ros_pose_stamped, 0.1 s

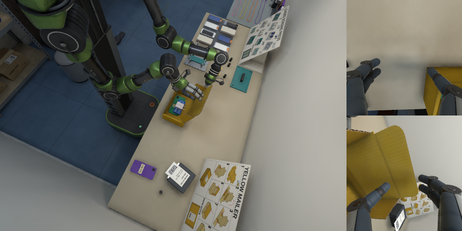R 543 -71 1119, 89 -7 -45, 43 -20 88, 59, tips 0 -39 145, 12 38 147, -12 38 147. L 581 137 922, 0 0 -100, -14 -99 0, 100, tips 0 59 146, 12 -58 147, -12 -58 147. Base. Camera 538 -509 1887, -8 36 -93, 92 39 8
right_pose: {position: {x: 0.5433, y: -0.0708, z: 1.1191}, orientation: {x: 0.671, y: 0.523, z: 0.387, w: 0.355}}
right_gripper: {position: 0.0594}
right_thumb: {thumb_x: 0.0000, thumb_y: -0.0387, thumb_z: 0.1454}
right_index: {index_x: 0.0115, index_y: 0.0377, index_z: 0.1467}
right_middle: {middle_x: -0.0115, middle_y: 0.0380, middle_z: 0.1469}
left_pose: {position: {x: 0.5811, y: 0.1366, z: 0.9222}, orientation: {x: 0.998, y: -0.070, z: 0.002, w: 0.000}}
left_gripper: {position: 0.0997}
left_thumb: {thumb_x: 0.0000, thumb_y: 0.0590, thumb_z: 0.1457}
left_index: {index_x: 0.0115, index_y: -0.0580, index_z: 0.1467}
left_middle: {middle_x: -0.0115, middle_y: -0.0575, middle_z: 0.1468}
base: {forward: 0.0000, left: 0.0000, turn_left: 0.000}

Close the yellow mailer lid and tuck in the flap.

right_pose: {position: {x: 0.5521, y: -0.0669, z: 1.1288}, orientation: {x: 0.608, y: 0.581, z: 0.379, w: 0.388}}
right_gripper: {position: 0.0597}
right_thumb: {thumb_x: 0.0000, thumb_y: -0.0389, thumb_z: 0.1455}
right_middle: {middle_x: -0.0115, middle_y: 0.0384, middle_z: 0.1469}
left_pose: {position: {x: 0.5808, y: 0.1372, z: 0.9222}, orientation: {x: 0.998, y: -0.069, z: 0.002, w: 0.000}}
left_gripper: {position: 0.1001}
left_thumb: {thumb_x: 0.0000, thumb_y: 0.0593, thumb_z: 0.1457}
left_index: {index_x: 0.0115, index_y: -0.0584, index_z: 0.1466}
left_middle: {middle_x: -0.0115, middle_y: -0.0579, middle_z: 0.1467}
